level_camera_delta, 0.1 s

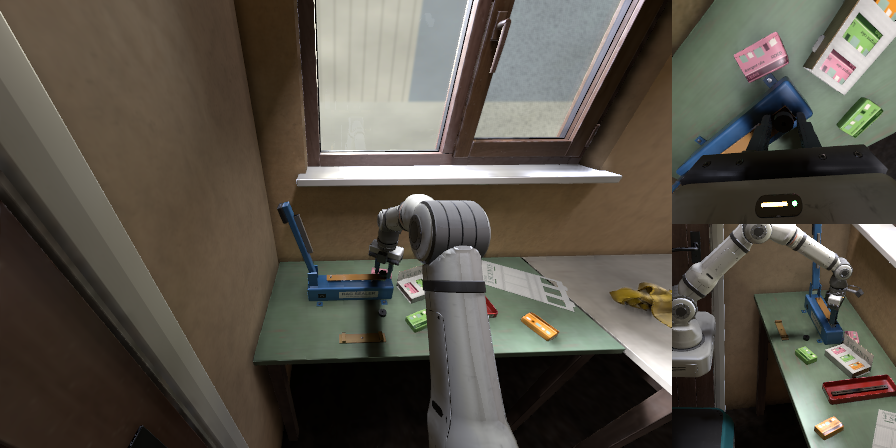R 176 583 625, 0 100 -1, 85 -1 -53, 35. Camera 688, 0 51 86, 100 0 0

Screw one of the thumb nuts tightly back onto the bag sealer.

R500500500500468500500
